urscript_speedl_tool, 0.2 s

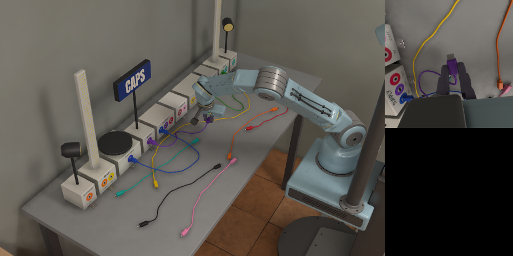R 73 1209 1519, 8 97 23, 94 0 -33, 15. Base. Camera 1286, 1 64 77, 100 -1 0

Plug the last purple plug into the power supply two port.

speedl(in_tool([-0.021, -0.045, -0.007, 0.16, -0.01, -0.66]), a=5)
rq_move(255)
set_base([0.000, 0.000, 0.00])
